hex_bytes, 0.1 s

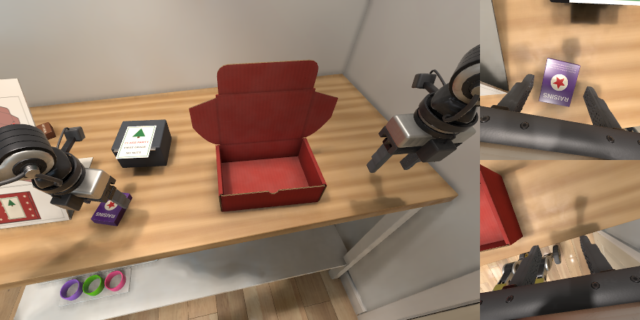R 296 348 291, -2 99 14, 99 0 11, 60. L -294 437 263, 3 97 22, 99 0 -14, 78. Base. Head -4 49. Camera 484, 0 76 66, 100 0 0

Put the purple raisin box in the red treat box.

80080080080080080073D7EF806860800800800523800800800800800
